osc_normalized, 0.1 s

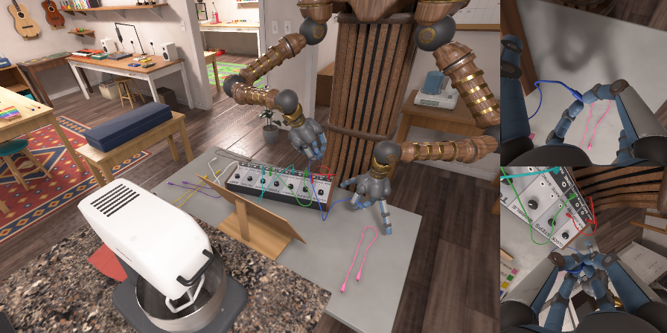R 494 -15 266, -35 30 -89, -28 87 40, 5, tips 0 -13 179, 12 1 179, -2 12 179, -13 -2 179. L 491 202 67, 3 -11 -99, -84 54 -8, 5, tips 0 11 162, 134 0 167, 0 -14 163, -138 0 165. Base. Camera 1343 325 879, -62 -51 -59, -58 81 -9

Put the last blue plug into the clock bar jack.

[0.007, -0.133, 0.059, 0.001, -0.094, 0.139, 1.00, 0.000, 0.016, -0.019, -0.022, 0.000, -0.028, 0.000, -0.022, -0.028, 0.022, 0.000, -0.025, -0.088, -0.064, 0.097, -0.115, -0.002, 0.111, 1.00, 0.000, -0.007, -0.003, 0.000, 0.000, 0.000, 0.000, 0.006, -0.006, -0.005, 0.000, -0.009, 0.000, 0.000, 0.000]
